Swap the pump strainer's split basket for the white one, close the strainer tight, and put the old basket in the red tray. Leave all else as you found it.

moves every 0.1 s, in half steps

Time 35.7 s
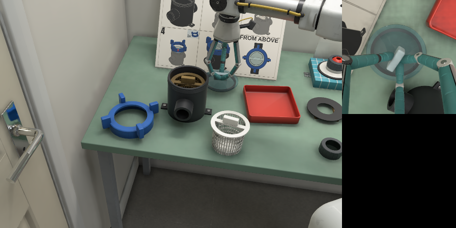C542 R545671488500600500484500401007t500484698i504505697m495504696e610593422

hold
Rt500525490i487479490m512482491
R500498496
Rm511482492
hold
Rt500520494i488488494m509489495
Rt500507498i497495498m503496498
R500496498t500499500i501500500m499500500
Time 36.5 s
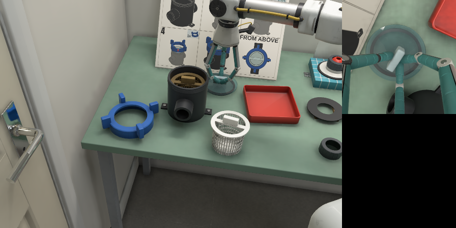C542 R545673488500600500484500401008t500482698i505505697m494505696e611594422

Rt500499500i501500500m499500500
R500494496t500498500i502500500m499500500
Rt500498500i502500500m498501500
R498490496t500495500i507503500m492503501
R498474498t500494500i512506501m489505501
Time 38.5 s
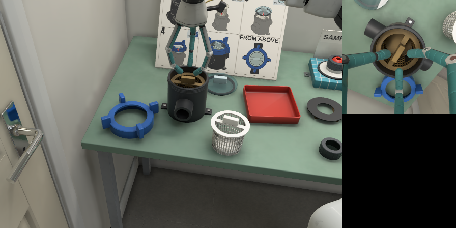C542 R516642459500600501483501401034t500477699i520511699m480512700e600576419

hold
hold
hold
R498520498
R498540498
R500552498
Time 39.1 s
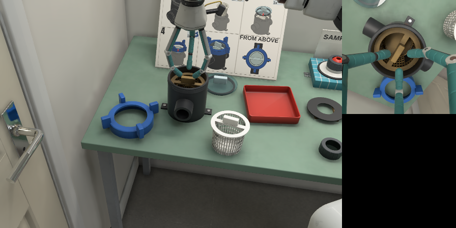C542 R516645459500600500484500401034t500477699i520511699m480512700e600578419

R500546498500502500500
R500528496
hold
hold
hold
Rt500502500i498499500m502498500
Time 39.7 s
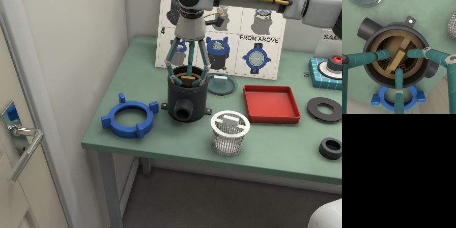C542 R516652458500600500483500402034t500477699i520511699m480512700e600582420

Rt500508500i493496500m507496500
Rt500503500i498499500m502499500
Rt500507498i491495497m509495497
Rt500502500i498499500m502499500
Rt500503501i497499501m503498501
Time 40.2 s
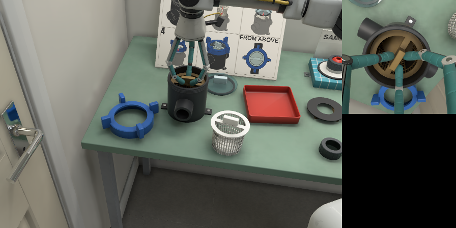C542 R516652459500600500483500402017t500484698i512507698m488507698e600582420

Rt500497501i503502501m502499501
Rt500505498i494496498m507496497
Rt500517494i481488492m519489491
Rt500525490i470483486m528483486
Rt500525490i476484488m523483488
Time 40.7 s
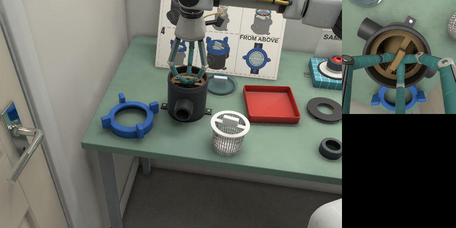C542 R516652458500600500483500402006t500487698i505506697m497506696e600582420

R498496498t500525490i480484489m519483489
R498490498m519482489
R498470498t500523491i481483489m518481489
R500446496e494472494
R500414496e488454489
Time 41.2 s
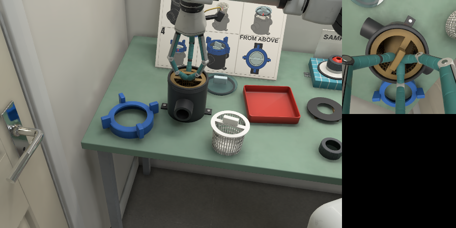C542 R516646459500600500483500402006t500487698i505505697m496506696e600580419

R500390496i481482489m517480490
R498374496
R500372496
R510384496t500524491i482482490m516480490e483448481
R530406497
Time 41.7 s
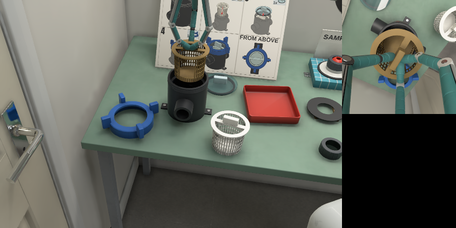C542 R517622459500600500483500402005t500486698i505505697m496505697e597568416

R562442501
R592478502i483481489m516479489
R614510505e613508517
R622528504t500525490i484481490m515479490
R622538504
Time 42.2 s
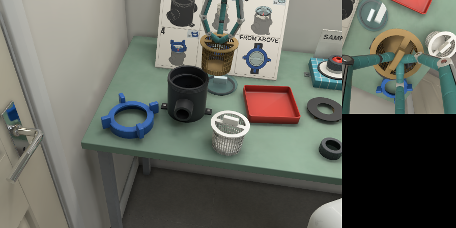C542 R538620460500600501483501402005t500486698i505504697m496504697e616565418

R620542501
R620544503e614532497
R620542503i485482490m513479490e611532491
R620546501e609534485
R616550503e601538483
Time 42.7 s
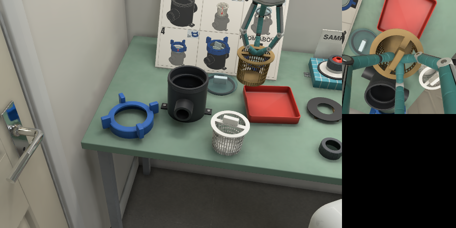C542 R564630461500600501483500402005t500485698i505504697m496504697e641572417

R606562503i486482491m513479491e591538480
R592572502
R564572501
R538562498i487481491m512478491
R514538497
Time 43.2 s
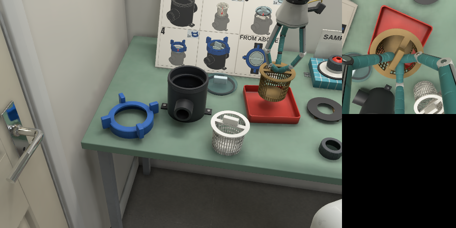C542 R580645462500600500483500402005t500485699i505504697m496504697e657580413

R504518496
Rt500527489i488482491m510478491
hold
hold
R496502496500500498500
R496510496502500498500i489481491
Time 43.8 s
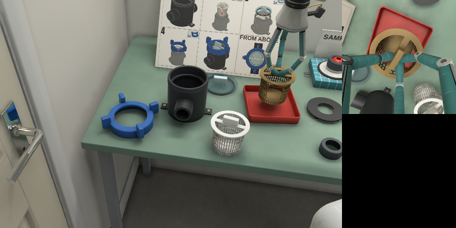C542 R580646462500600500483500402005t500485698i505503697m496503697e658582413

R496530496
R498544496
R498546496
R498536498i490480492m510479492e504514500
hold
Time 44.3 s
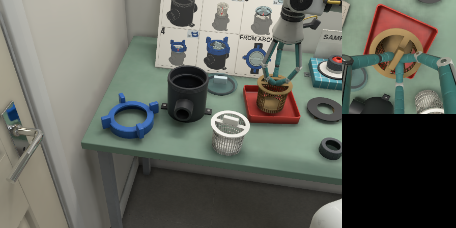C542 R580655462501600501483501402005t500484699i505503697m496503697e658585413

R500506498
hold
hold
Rt500514495i494491496m506491496
Rt500501500i499500500m500500501
R498494498t500499500i501500500m499500500
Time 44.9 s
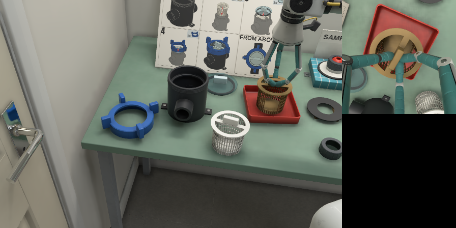C542 R580656462501600501483501402007t500483699i506504697m496504697e659585413

Rt500499500i501500500m498500500
Rt500499499i502500499m498500499
R498490496t500498500i503501500m497501500
R498474496t500492500i512506501m487507501
R496454494498500502500t500492501i511506502m488506502
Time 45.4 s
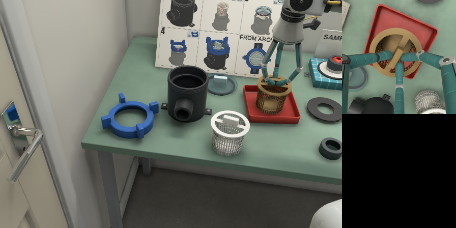C542 R580654462501600501483501402018t500478699i511506697m490507698e658584413

R483442481498502502500t500496501m490505502
R466442462498504500500t500501500i503502501
R443458437500508500500t500503500i502501501e476478507
R424478418500512500500m499500500e472482509
R416494408500514500500i501501500e461484512
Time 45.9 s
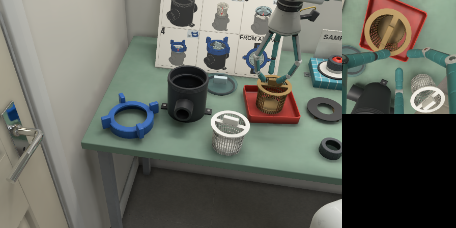C542 R572645453500600500479500402034t500476700i520511700m481511699e655580414

R412504404500514500500e457488514
R412508406500514500500
R414508408500514500500
R414506408498514500500
R416508408498514500500e437492515
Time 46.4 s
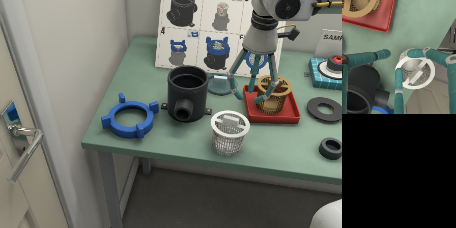C542 R554646434500600501468501405034t500476700i520512699m480511699e644577417

R428506421e443490511
R445504439500508500500
R468500462
hold
hold
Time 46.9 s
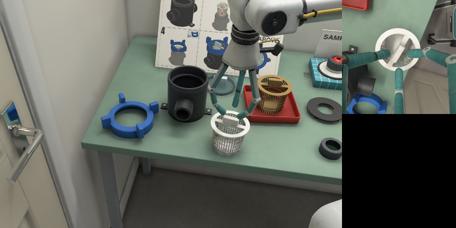C542 R543647422501600501463501407034t500476700i520512699m480511699e634575419

hold
hold
R498510498
R496522498
R496536498
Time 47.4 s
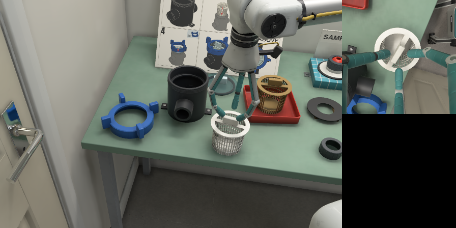C542 R543650422500600500463500407034t500476700i520512699m480511699e634576419

R498540498
R498536498
R498528498
R498516496
hold
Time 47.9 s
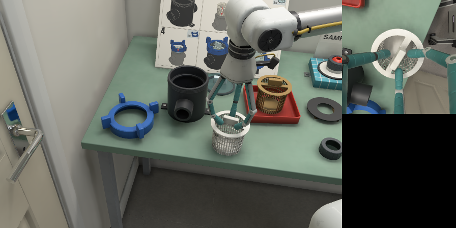C542 R542656422500600500463500407034t500476700i520512699m480511699e634580420

hold
hold
Rt500506500i496497500m505497500
Rt500511500i491495500m509495500
R500498498t500503499i496498499m504498499
Rt500511496i485492495m514492495
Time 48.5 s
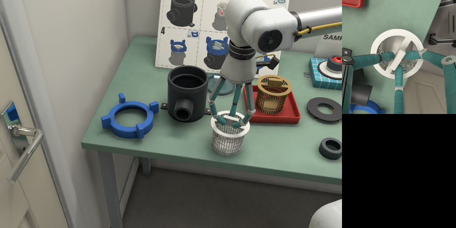C542 R542657422500600500463500407019t500484699i514508699m487508699e634580420

Rt500501500i497498500m503498500
Rt500497501m497501501
Rt500502500i500498500m500498500
Rt500512496i487491494m514491494
Rt500523491i475485487m527484487
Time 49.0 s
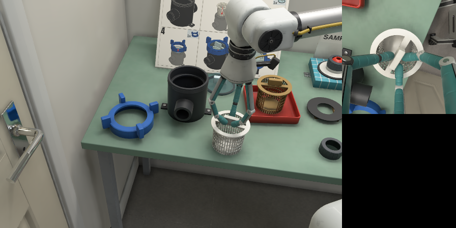C542 R543657422500600500463500407011t500485699i508506698m492506698e634580420

Rt500524490i474484487m525484487
Rt500524491i479484489m520484490
R498494498i480483489m519483490
R498480498
R498458498i480482489m519482489
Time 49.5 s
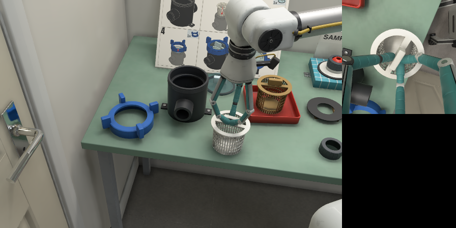C542 R542656422500600500463500407005t500486698i504505696m496505697e634580420

R498426498e500462492
R496396500e501446488
R490376510i481482489m518482489e491442488
R479370523e476442489
R464382546i482481489m518481489e454452492
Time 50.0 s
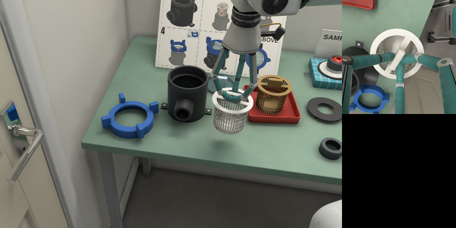C542 R541635424500600500463500407005t500486698i504505697m496505697e632570418

R447402568e436466495
R434430587e416482500
R423456601500500500500i483481489m517481489e402490500
R419474606
R419484606
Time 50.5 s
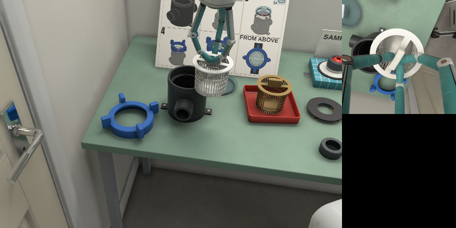C542 R527621443500600499463499407005t500485698i504504697m496504697e614564417

R428494597m516481490
R442504577
R462508550t500525490i484480490m515481490
R481506525
hold
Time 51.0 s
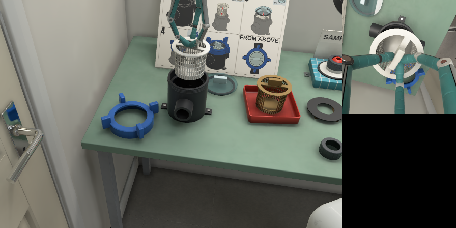C542 R516621458500600499463499407005t500485698i504504697m496504697e595567415

hold
Ri485480490m514481491
hold
Rt500524491i478486488m523485488
R498506496502500498500
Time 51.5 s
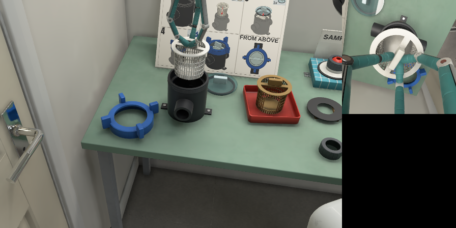C542 R516622459500600500463500407005t500485698i504504697m496504697e596567415

R498518494e494504502
R496542494502500496500e498516504
R498560496e506526508
R498578498e507540512
R500584500e509544514
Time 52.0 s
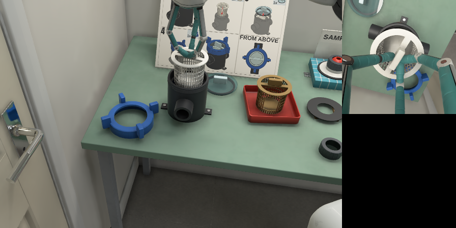C542 R516631459502600501463502407005t500486698i504505697m496505697e597571417

R498582496e509546512
R498576494i478484487e510542510
R500568496
R500556496
R498540498
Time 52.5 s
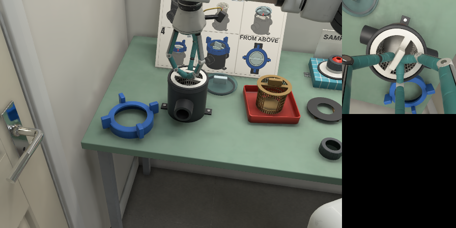C542 R516648458502600501463502407005t500485698i504505697m496505697e599579419

R498528498
hold
hold
hold
hold
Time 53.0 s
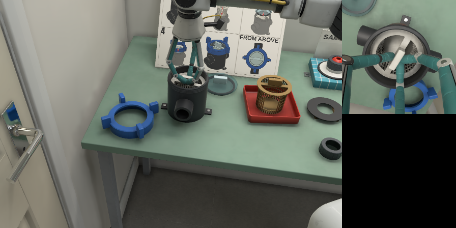C542 R516652458502600501463502407005t500485698i504505697m496505697e599581419

Rt500512496i489492494m511491494
Rt500501500i500500501m500500501
R500494496t500499500i501500500m499500500
Rt500499500i501500500m499501500
R498494496t500499499i501500499m499500499
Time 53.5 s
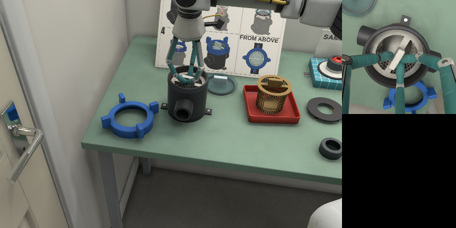C542 R516651458502600501463502407010t500483699i506506697m494506697e599581419

R498490498t500498500i502501500m498501500
R498474498500500502500t500492500i512506501m489505501
R502456500498500504500t500491501i512505502m487505502
R515444513498498504500t500495501i510504502
R531446529498496502500t500501501e512476497
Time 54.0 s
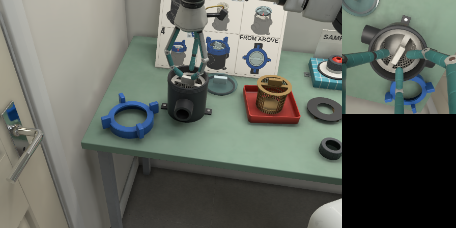C542 R517644460500600500464500407033t500474700i519511699m481511699e600579419

R554466552500492500500m498501500
R573486573500490500500t500502500i501500500
R582508582500488500500i501500500
R582520584500486500500
R580534582502484500500
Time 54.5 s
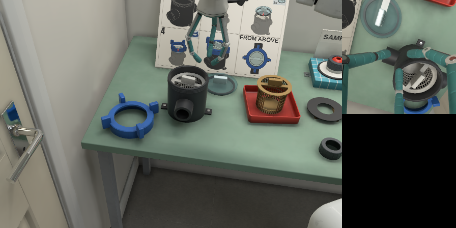C542 R532644476500600499472499404034t500477700i520512699m480512699e606579420

R577548578502484500500m500500501e514530509
R567572565502486498500
R552586552502488498500
R531586531502490500500
R517572515502492500500
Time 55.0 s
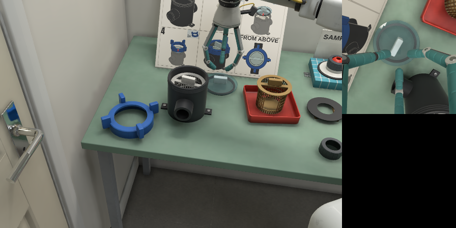C542 R544660489500600500481500402034t500477700i520512699m480512700e609587422

R506544502
R500520498
hold
hold
hold
R500508496500498500500
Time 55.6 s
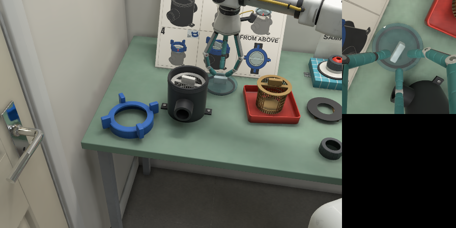C542 R545664489500600500482500402034t500477700i520512699m480512700e610591422

R500520498
R500534498
R500540498e490520502
R498536496
R498528496
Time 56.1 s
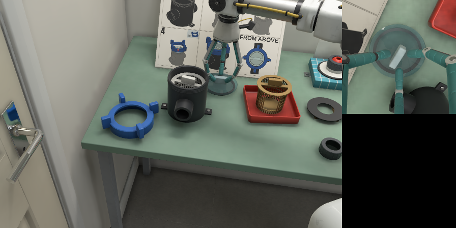C542 R545671489500600500483500401034t500477700i520512699m480512700e609594422

hold
R500506498
R500500498
hold
hold
Rt500506500i495497500m505496500
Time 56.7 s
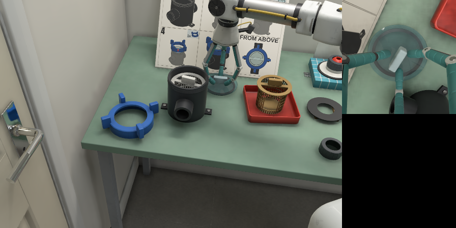C542 R545674489500600500483500401034t500477700i520512699m480512700e609595422

Rt500512500i490494500m510494500
Rt500506498i492496498m508495497
Rt500514495i482489493m519489492
Rt500522490i474484487m526484487
Rt500525490i477484488m523484489
